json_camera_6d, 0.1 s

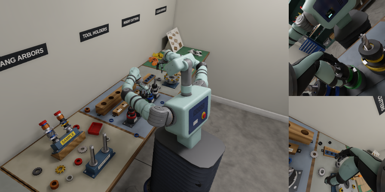R 137 -231 1774, -5 84 55, -44 -51 74, 58, tips 13 4 104, 20 74 106, 5 74 105. L -1 -3 1604, -5 84 55, -94 -23 26, 42, tips 13 -11 104, 20 -66 105, 5 -66 105. Base. Camera 1002, 6 -84 -55
{"right": {"position": [0.137, -0.231, 1.774], "rotation": [-0.897, 0.199, -0.394, -0.438, -0.512, 0.739], "gripper": 0.058, "thumb": [0.013, 0.004, 0.104], "index": [0.020, 0.074, 0.106], "middle": [0.005, 0.074, 0.105]}, "left": {"position": [-0.001, -0.003, 1.604], "rotation": [-0.344, 0.499, -0.796, -0.937, -0.232, 0.260], "gripper": 0.042, "thumb": [0.013, -0.011, 0.104], "index": [0.020, -0.066, 0.105], "middle": [0.005, -0.066, 0.105]}, "base": [0.000, 0.000, 0.000]}

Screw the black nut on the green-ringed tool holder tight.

{"right": {"position": [0.138, -0.231, 1.774], "rotation": [-0.898, 0.199, -0.393, -0.438, -0.512, 0.739], "gripper": 0.058, "thumb": [0.012, 0.004, 0.104], "index": [0.020, 0.074, 0.105], "middle": [0.005, 0.074, 0.106]}, "left": {"position": [-0.001, -0.003, 1.603], "rotation": [-0.335, 0.499, -0.799, -0.940, -0.228, 0.252], "gripper": 0.029, "thumb": [0.013, -0.014, 0.104], "index": [0.021, -0.065, 0.105], "middle": [0.005, -0.065, 0.105]}, "base": [0.000, 0.000, 0.000]}
